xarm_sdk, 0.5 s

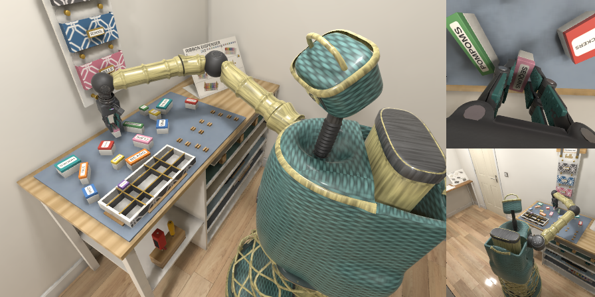R 922 -200 83, 17 -10 -98, 53 85 0, 27. Base. Camera 195 574 768, 18 -73 -66, -96 -27 3
arm.set_servo_cartesian([921.7, -200.2, 82.8, 179.9, 11.4, 147.9])
arm.set_gripper_position(208)
base.move(0.0, 0.0, 0.0)

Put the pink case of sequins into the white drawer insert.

arm.set_servo_cartesian([906.1, -176.6, 132.9, 179.4, 11.1, 141.1])
arm.set_gripper_position(164)
